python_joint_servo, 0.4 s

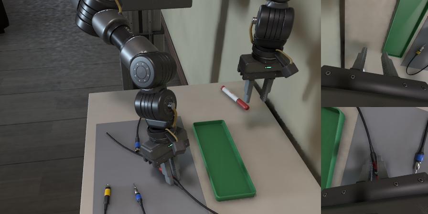R joints 82 -15 -117 24 -53 14 108, 707 11 15, 26 16 -95, 52 -85 0, 12. L joints 118 -22 141 92 50 24 -157, 580 254 150, 0 0 -100, 0 -100 0, 36. Torso joints 775. Camera 1175 -84 634, -77 11 -63, 14 99 0
right.servo_j([1.427, -0.256, -2.045, 0.427, -0.932, 0.249, 1.881])
right.gripper.move(0.012)
left.servo_j([2.052, -0.381, 2.455, 1.601, 0.866, 0.426, -2.744])
left.gripper.move(0.036)
torso.move(0.775)

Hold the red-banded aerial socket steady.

right.servo_j([1.442, -0.230, -2.006, 0.479, -0.943, 0.214, 1.892])
right.gripper.move(0.000)
left.servo_j([2.053, -0.377, 2.459, 1.600, 0.869, 0.417, -2.743])
